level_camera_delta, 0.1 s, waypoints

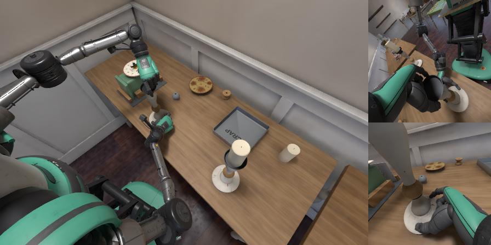R -192 769 512, -41 69 60, 81 -2 58, 54, tips 25 1 124, 20 97 125, 6 45 63, -10 42 56, -22 42 51. L -198 541 530, -1 100 -1, -35 1 94, 47, tips 16 -3 124, 16 -86 125, 7 -44 66, -10 -42 59, -22 -41 53. Base. Camera 794, -7 84 53, 100 8 0

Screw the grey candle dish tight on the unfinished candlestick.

R500516497496500499484t491511501i495484501m500500500r500499500l501500500 L502499498500455501501t500500500i500496500m500500500r500500500l500500500 B500501500
